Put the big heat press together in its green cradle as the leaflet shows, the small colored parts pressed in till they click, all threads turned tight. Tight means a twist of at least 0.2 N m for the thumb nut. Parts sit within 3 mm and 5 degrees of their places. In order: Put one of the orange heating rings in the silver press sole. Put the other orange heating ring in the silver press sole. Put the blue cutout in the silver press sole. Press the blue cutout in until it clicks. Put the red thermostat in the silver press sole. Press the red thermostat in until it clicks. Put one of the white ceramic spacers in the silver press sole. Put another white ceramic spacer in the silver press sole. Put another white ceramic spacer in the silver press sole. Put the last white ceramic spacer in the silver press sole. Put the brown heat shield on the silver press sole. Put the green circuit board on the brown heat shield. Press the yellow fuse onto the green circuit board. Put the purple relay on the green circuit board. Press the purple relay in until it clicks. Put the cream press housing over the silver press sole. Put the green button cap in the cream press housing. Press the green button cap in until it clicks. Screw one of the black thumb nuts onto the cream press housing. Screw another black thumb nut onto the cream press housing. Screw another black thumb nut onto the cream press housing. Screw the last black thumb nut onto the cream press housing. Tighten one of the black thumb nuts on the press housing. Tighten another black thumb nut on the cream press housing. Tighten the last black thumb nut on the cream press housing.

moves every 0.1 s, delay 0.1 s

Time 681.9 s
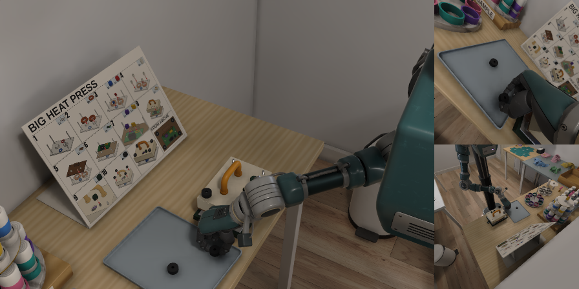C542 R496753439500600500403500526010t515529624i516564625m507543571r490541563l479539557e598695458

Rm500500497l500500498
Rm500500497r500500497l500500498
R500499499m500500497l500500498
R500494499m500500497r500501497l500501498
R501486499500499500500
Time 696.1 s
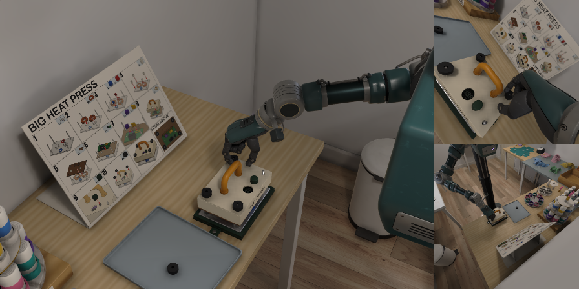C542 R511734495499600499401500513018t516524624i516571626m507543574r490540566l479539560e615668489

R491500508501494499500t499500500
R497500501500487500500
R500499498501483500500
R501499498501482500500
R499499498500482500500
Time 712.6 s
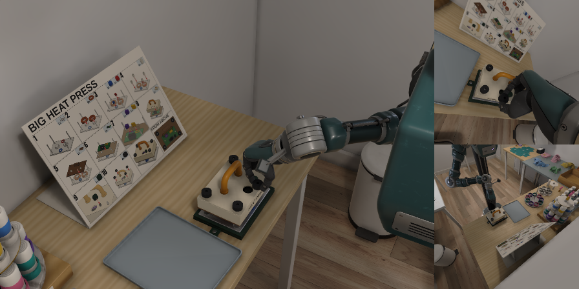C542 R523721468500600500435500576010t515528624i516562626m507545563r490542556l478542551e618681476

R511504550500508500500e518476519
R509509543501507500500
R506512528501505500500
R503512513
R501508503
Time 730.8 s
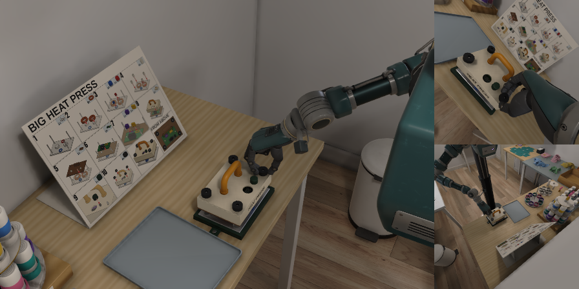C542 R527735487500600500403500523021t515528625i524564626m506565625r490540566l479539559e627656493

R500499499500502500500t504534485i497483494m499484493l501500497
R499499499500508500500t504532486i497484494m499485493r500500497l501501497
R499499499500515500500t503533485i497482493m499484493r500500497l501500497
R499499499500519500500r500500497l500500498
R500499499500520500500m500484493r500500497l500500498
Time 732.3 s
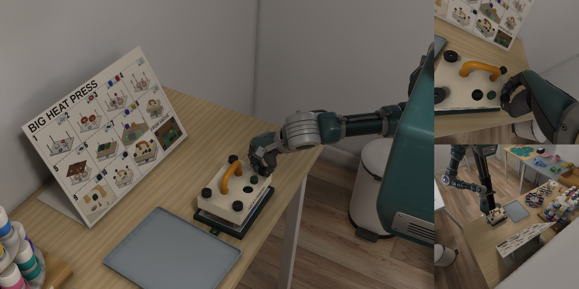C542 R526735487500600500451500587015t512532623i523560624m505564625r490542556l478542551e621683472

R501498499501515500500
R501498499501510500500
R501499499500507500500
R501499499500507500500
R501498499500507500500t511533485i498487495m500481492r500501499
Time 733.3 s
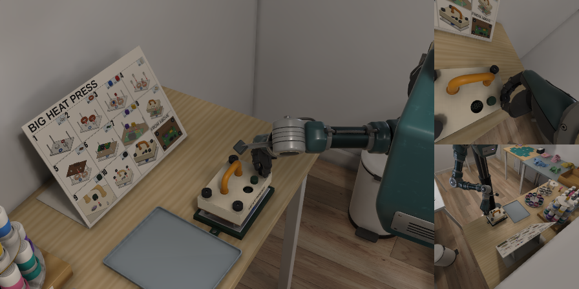C542 R526735487500600500480500598015t512532623i524559624m507565625r490543555l478542551e614689465

R501499499500507500500
R501499499500508500500
R501499499500512500500
R500498499500515500500
R500498499500512500500t511533484i496486494m502482491
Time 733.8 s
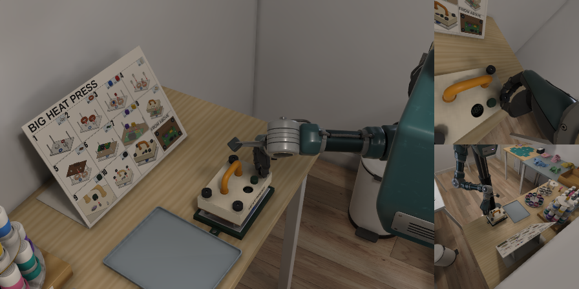C542 R526735487500600500496500600014t513533623i525560624m504563625r490543555l478542551e610692461

hold
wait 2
Rt513533484m499481490
hold
R499497500
hold
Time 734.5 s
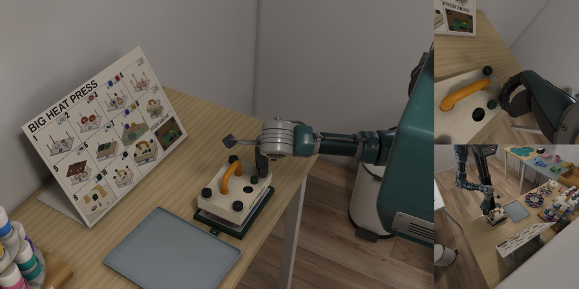C542 R527735487500600500503500600015t513532623i524560625m506564625r490543555l478542551e608693460

hold
R500498499
Rt514533484
Rt508518494i498492497m499490496
R500497499t499500500i500499500m500499500
Rt500499500i500501500m500501500
R500497499t501499500i500502500m501501500
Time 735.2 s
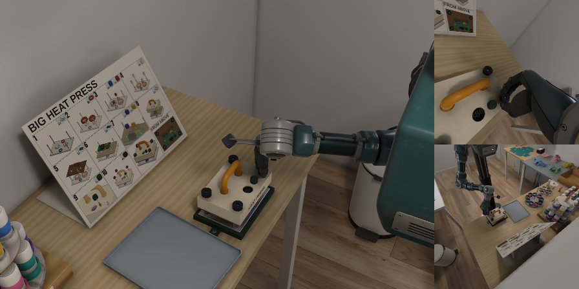C542 R526735487500600500503500600017t512531624i525561625m506565626r490543555l478542551e608693460

R500498498500492500500t501499500i500502500m501502500
R500499498500477499500t501499500i500503500m500502500
R501500499501466499500t502492500i500507500m500507499r500498504l500498503e532476529
R502500499501462500500t502493500i499507500r500499503
R502500498500461500500t502495500m500503500r500498507l501498506
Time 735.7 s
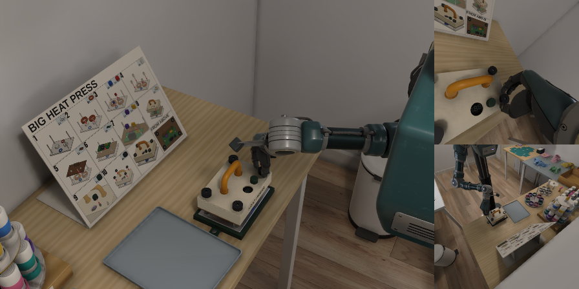C542 R526734487500600500477500597025t513527624i525565625m506569625r490542556l478541551e615688466

R501500498500460500500t501499500m500498500r500499504l501500504
R501500498500460500500i500501500l501500502
R502501498500461500500r500500502l500500502
R501500498499461500500r500500502
R501500499499460500500r500500502
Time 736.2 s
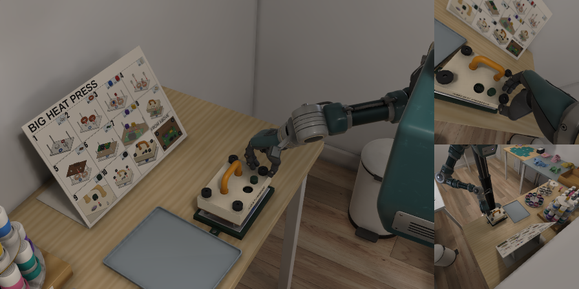C542 R527735487500600501417500555033t515522624i524570625m507571625r490541563l478540557e627666486

R501499500500469500500r500500502l500500502
R501499500500484500500
hold
Rr500500501
R501500499
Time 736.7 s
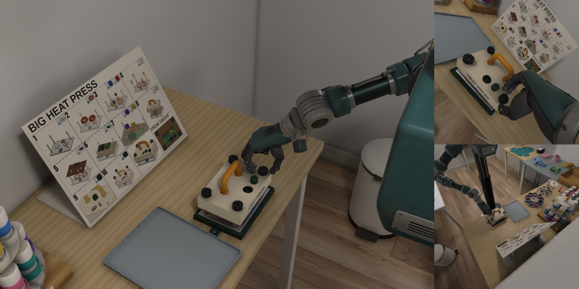C542 R526734487500600500403500523033t515523624i524570625m507571625r490541566l478540560e627657493

hold
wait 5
R501501498
hold
hold
R500499499
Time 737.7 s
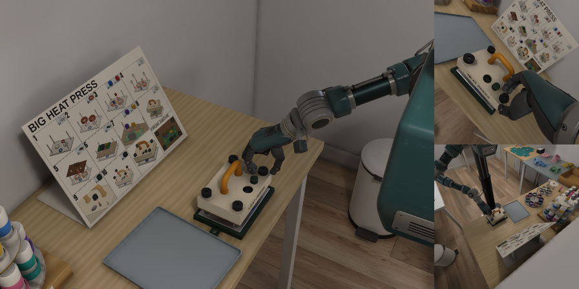C542 R527735487500600500403500523033t515523624i524570625m507571625r490540566l478540560e627657492

hold
Rt500505500i500496500m500495500
R501499498t500510500i500490500m500489500
R502499498t500511500i500489500m500489500
Rt500503500i499499500m500499500
Rt501513496i498497499m499495497r500500498l501500498
Rt503525490i498491496m499488493r500500497
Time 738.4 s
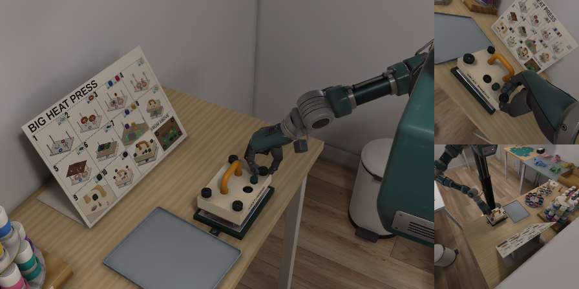C542 R527735487500600500403500523020t515529625i524564625m507565626r490540566l478540560e627657492

R500500498500504500500t504531486i498485494m499483492l501500497
R500500498500511501500t503526489i498487495m499485493r500500497
R500499498500517501500t501521492i498489496m499486494r500500497l501500498e503515489
R500499498500520500500i498489497r500500497l500500498
R500499499500520500500t503524490i498488496m500484493r500500497l500500498
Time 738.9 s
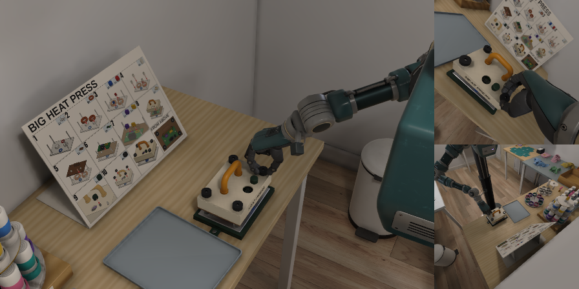C542 R527735486500600500406500535016t514533623i523562624m505565625r490540562l479540556e628660490

R500499500501520500500t506528488i498487495m500482492l500500498
R501499500501520500500t508532486i498486495m500480491r500501497l500501498
R501499500500520500500i498487495l500501498
R501499500500517500500l500501498
R501499500500512499500t511532486i498489496m496479490r499501498
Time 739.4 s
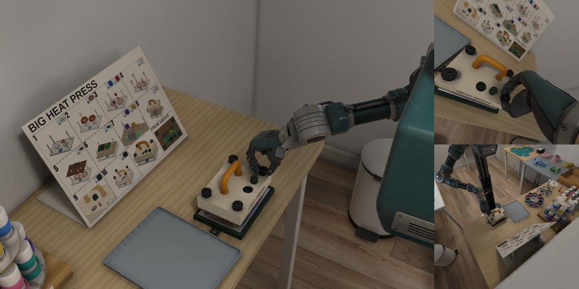C542 R527735486499600500424500565015t510533623i523559624m509565625r490541558l479541553e627672481

R502499500501509499500
R502499500501507500500t514532486m496478490r499501499l500501499
R502499500500507500500
R502499500500507499500t515532485r500501499
R502499500500507499500
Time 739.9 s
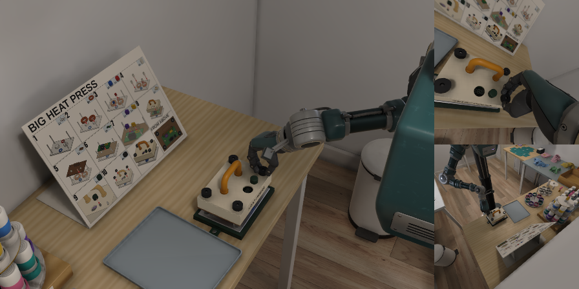C542 R526735486499600500435499576014t509533623i523559624m505566626r490542556l478542551e625677477

R502499500500507500500
R501499499500499500500
hold
R501499499t513531486m500477489
hold
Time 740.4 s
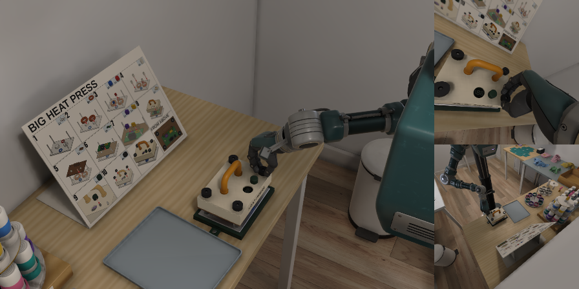C542 R526735486499600500438500578014t512533623i523559624m505566626r490543555l478542551e625678476

hold
Rt508521492i499493497m500485493
Rt501505499i500498500m500496499
R501498499t499499500i500501500m499500500
Rt500499500i499501500m499501500
Rt500498500i499502500m499501500
R500498499t500498500i500502500m500502500
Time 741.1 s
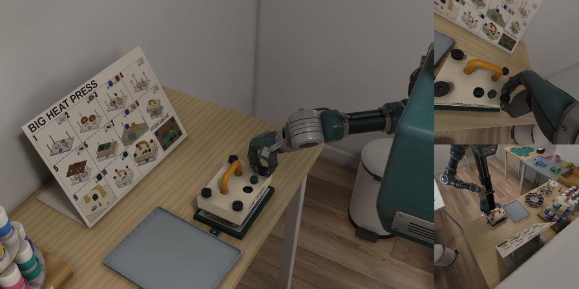C542 R526734486500600500438500579019t512531624i524561625m506568626r490543555l478542551e624678476

R500493499t501492500i500507500m500506499r500499502l500499501
R499486499500499500500t502493500i500509500r500498506l501497503
R496477501500494500500i500507500m501502499r500499505l500499504
R493470503500489500500t502498501m501498500r500499503l500499503
R489464506501484500500r500500502l500501504
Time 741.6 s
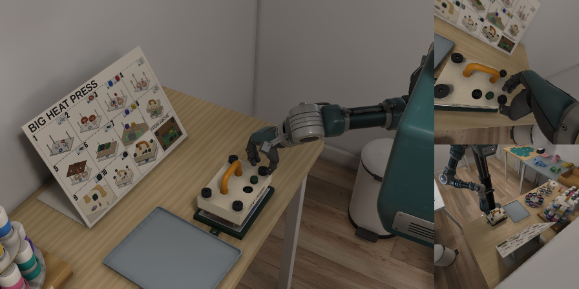C542 R526730487500600500436500577034t514523624i524570625m506574625r490541560l478540554e624676478

R486462508501481500500r500500502l501499504
R484462509500480500500r500500502l501499504
R484464509500480500500r500500502
R485465508500480500500r500500502
R486465508500480500500r500500502
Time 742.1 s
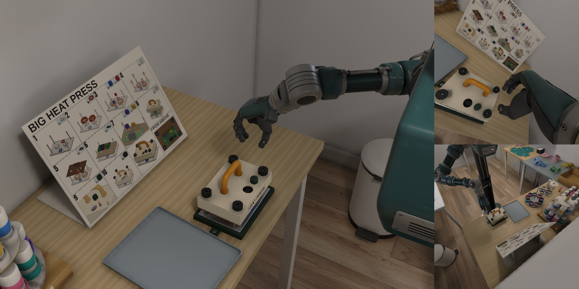C542 R518711491500600500415500553034t515523625i524571625m507571625r490541563l479539559e622663490

R486466508500480500500r500500502
R486469508500481500500
R487476507500481500500
R489485506500480500500
R492498504500480500500
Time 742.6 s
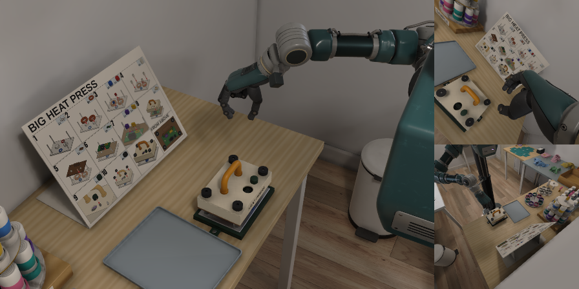C542 R510695496500600500401500517034t515523625i524571625m507571625r490540566l479539559e616652499

R494510503500480500500
R497522501500480500500
R499531500501480500500
R500537499501480500500
R500538498501480500500
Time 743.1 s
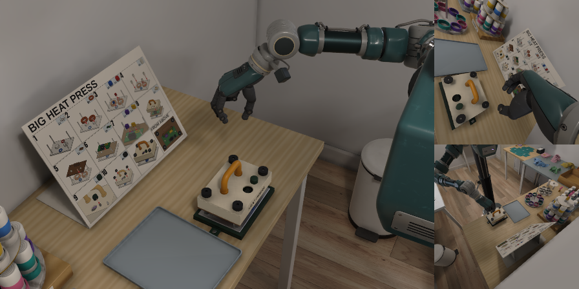C542 R508704498500600500402500482034t515523625i524571625m507571625r490540566l479539559e612656498

R500538499500480500500
R500537499500480500500
R500535499501482500500
R500531498501483500500
R501523498501487500500
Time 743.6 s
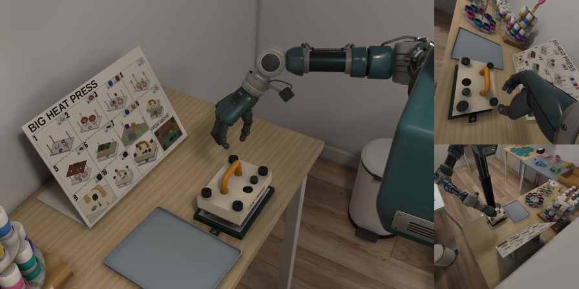C542 R508722498500600500412500453034t515523625i524571625m507571625r490540566l479539559e606662496

R501514499501492500500
R501506499
R500501499500499500500
hold
hold
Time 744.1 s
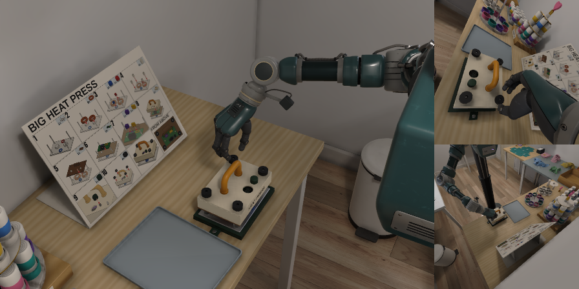C542 R508729498501600500419501442034t515523625i524571625m507571625r490540566l479539559e603666494

hold
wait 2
R501505499
R501511499
R501515498
R501513498
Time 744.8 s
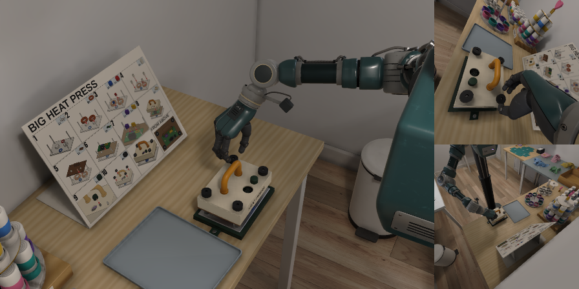C542 R508732498501600500419500442034t515523625i524571625m507571625r490540566l479539559e602666493

R501508498
hold
hold
Rt500504500i500499501m500497500
R500499499t500509500i500493501m500491500
Rt500512500i500489500m500488500
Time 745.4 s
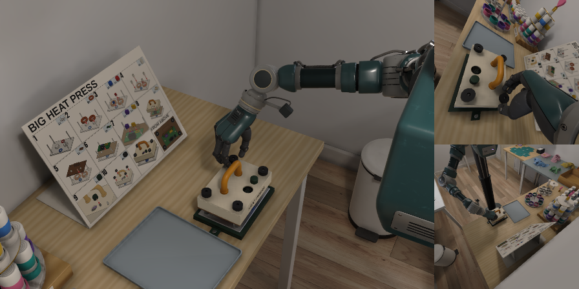C542 R509735498501600500419501442032t515523625i524571625m507570625r490540566l479539559e602668492

Rt500505500m500495500
Rt500499499i500494499m500500499
Rt501510497i499497499m499494497
R501500499500501501500t502524492i498491497m499487495r500500498l500501498
R501499499500507501500t503529489i498489496m499485494r500500497l501500497
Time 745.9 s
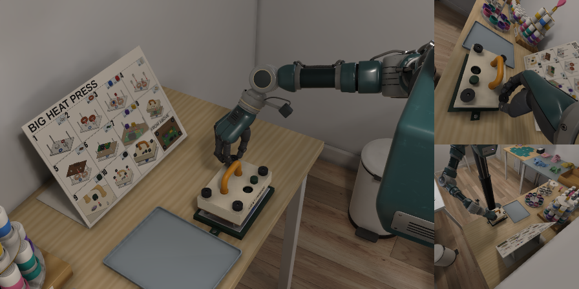C542 R508735498501600500419500442018t515529625i524562625m506563625r490540566l479539559e602668492

R500499499500515501500l501500497
R500499499500519500500i498489496r500500497l501501497
R500499499500520500500t503530488i498487495m499484493r500500497l501500498
R500499499500520500500t504533486i498486495m499482492l500500498
R500499499500520500500t505536484i497484494m499480491r500500497l500500498
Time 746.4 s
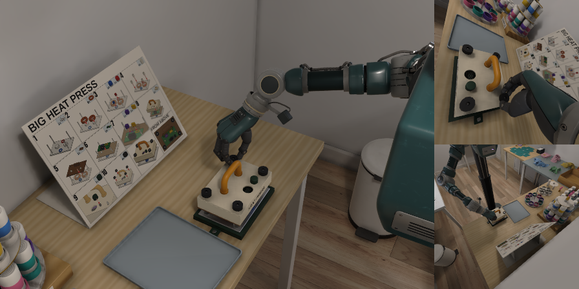C542 R509735498500600500406500465016t514531624i524561625m506564626r490540561l479540555e608668492

R500499499500520500500t507536483i497485494l500500498
R500499499500520500500r500501497l500501498
R500499499500520500500t509535484i497486495l500501498
R499499499500520500500
R499499499500520500500t510533485m500481491r499501499l500501499
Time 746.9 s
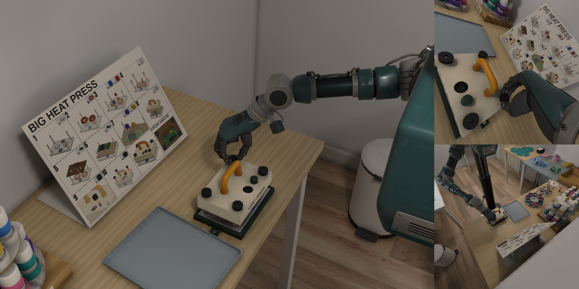C542 R509735497500600500400500499015t511532624i524560625m505564626r490541557l479541552e612670489

R499499499500520500500
R499499499500520500500t511531487i497488495m500482492r500501499
R500499499501520500500t511531487m500483492r500501499
R500499499501521500500t511530488i497489495
R500499499500521500500t512529488
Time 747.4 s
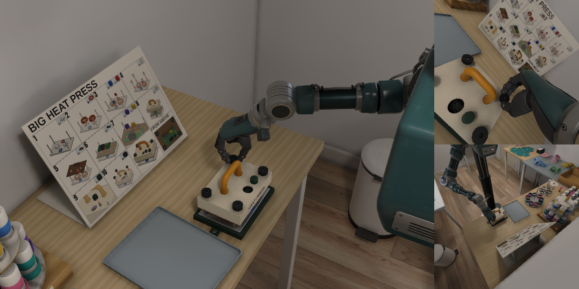C542 R508735497500600500406500533015t511532624i524560625m507564626r490542556l478542551e612678481

R500499500500521500500i497489496
R500499500500519500500
R500499500500515500500t513530488
R500499500500510500500
R500499500501508500500t514530488
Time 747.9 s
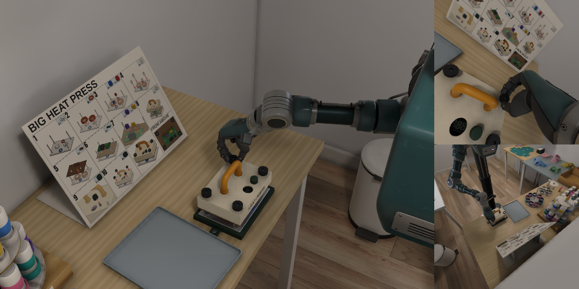C542 R508735497500600500420500560015t510532624i524560625m507564626r490542556l478542551e610684474

R500499500501507500500
R500499499500507500500t515530488
R501499500500507500500t516529488
hold
R500499499500499500500t516529488
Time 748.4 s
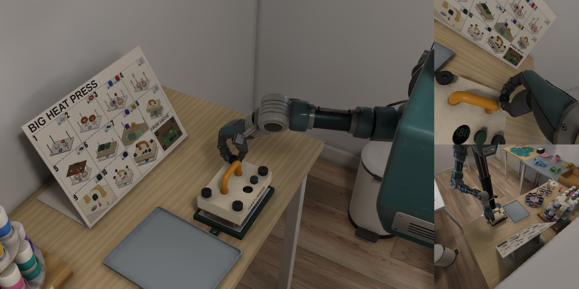C542 R508735498500600500428500569015t511531624i524560625m507564626r490542556l478542551e608687471

Rt516529488
hold
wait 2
Rt511521493i498492497m498488495
Rt503506499i499498500m499496499
R500498499t500499500i500501500m501500500
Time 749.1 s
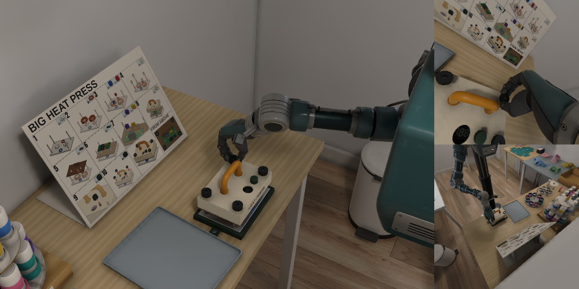C542 R508735498500600500426500567017t512530625i524560625m506564626r490542556l478542551e609686472

Rt500499500i500502500m501501500
Rt501499500i500502500m501502500
R501498498t501499500i500502500m500503500
R501494497501498500500t502495499i500506499m500506499r500499502l500499501
R501488497501496499500t502493499i499510499r500499504
